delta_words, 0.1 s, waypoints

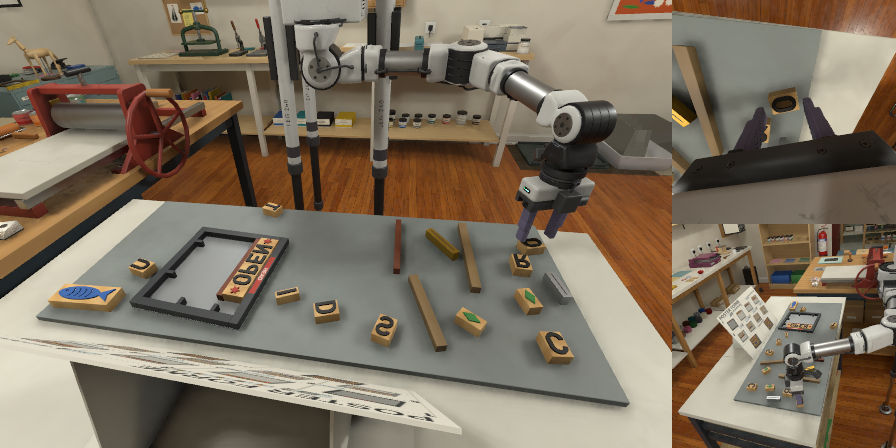R 389 410 507, 0 100 0, 99 0 13, 52. Base. Camera 469, -2 59 81, 100 4 0

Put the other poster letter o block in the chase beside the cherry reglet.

R down 7 B500500500
